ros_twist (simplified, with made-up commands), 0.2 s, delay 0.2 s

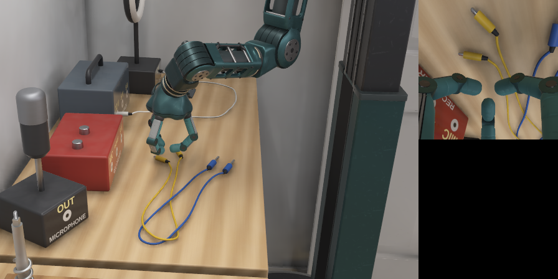R 372 178 48, 10 6 -99, -54 84 -1, 20, tips 0 -18 136, 16 9 136, -16 9 136. Base. Camera 297 1337 649, -2 -90 -44, -100 1 3

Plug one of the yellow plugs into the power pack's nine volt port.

twist: {linear: {x: 0.001, y: 0.003, z: -0.001}, angular: {x: -0.03, y: 0.08, z: -0.15}}
gripper: {position: 0.021}
thumb: {thumb_x: 0.000, thumb_y: 0.000, thumb_z: 0.000}
index: {index_x: 0.000, index_y: 0.000, index_z: 0.000}
middle: {middle_x: 0.000, middle_y: 0.000, middle_z: 0.000}
cmd_vel: {linear: {x: 0.000, y: 0.000}, angular: {z: 0.00}}
